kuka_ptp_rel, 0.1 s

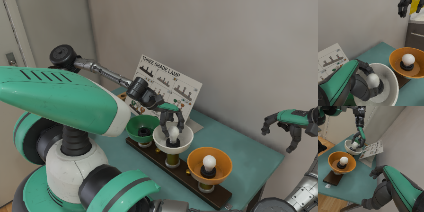R joints 108 57 -72 61 126 -98 -63, 540 -330 274, 2 14 -99, 18 97 14, 70, tips 15 5 124, 23 90 125, 6 89 125, -10 40 66, -21 39 60. L joints 132 43 -104 128 82 -60 88, 419 -8 192, -7 -28 -96, -98 17 2, 36, tips 15 -20 124, 24 -71 126, 6 -70 125, -10 -43 56, -22 -41 51. Torso joints 224. Base. Camera -137 -504 823, 57 59 -57, 71 -70 -1

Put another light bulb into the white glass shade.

R: GRIP(69.8)
L: PTP_REL {A1 0.00, A2 -0.12, A3 0.00, A4 -0.13, A5 0.04, A6 -0.07, A7 -0.23}
L: GRIP(21.9)
L: SET_thumb({thumb_x -1.1, thumb_y 17.1, thumb_z 4.8})
L: SET_index({index_x 1.9, index_y -10.2, index_z 2.7})
L: SET_middle({middle_x 0.4, middle_y -7.3, middle_z 2.8})
